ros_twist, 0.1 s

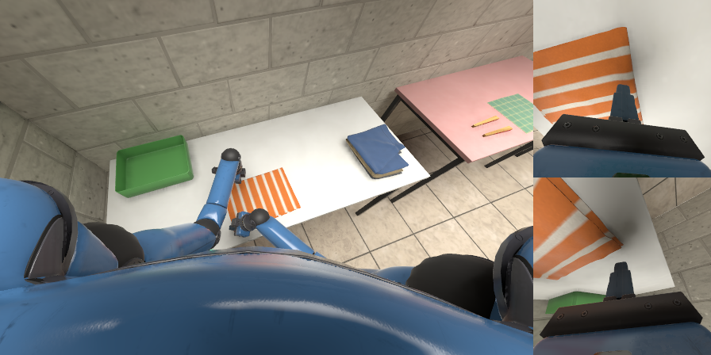R 275 176 59, -1 57 -82, -100 -2 0, 0. L 511 188 63, 2 0 -100, 100 2 2, 0. Base. Head 5 62. Camera 93 8 914, 47 4 -88, 9 -100 0

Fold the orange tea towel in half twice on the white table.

right_twist: {linear: {x: 0.000, y: 0.000, z: 0.000}, angular: {x: 0.00, y: 0.00, z: 0.00}}
right_gripper: {position: 0.000}
left_twist: {linear: {x: 0.000, y: 0.000, z: 0.000}, angular: {x: 0.00, y: 0.00, z: 0.00}}
left_gripper: {position: 0.000}
cmd_vel: {linear: {x: -0.021, y: 0.017}, angular: {z: -0.08}}
head: {pan: 0.00, tilt: 0.00}
